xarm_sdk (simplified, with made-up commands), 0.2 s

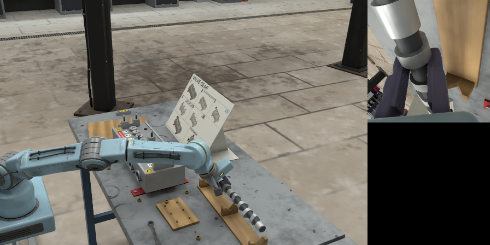R 727 -434 92, 57 -3 -82, -82 5 -57, 20. Base. Camera 72 -1447 922, 40 81 -43, 90 -44 1
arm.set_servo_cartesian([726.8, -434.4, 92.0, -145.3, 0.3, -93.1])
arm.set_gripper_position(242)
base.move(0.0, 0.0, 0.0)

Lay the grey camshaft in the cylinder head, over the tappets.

arm.set_servo_cartesian([725.2, -434.3, 99.4, -144.4, 0.1, -93.1])
arm.set_gripper_position(0)
base.move(0.0, 0.2, 0.0)
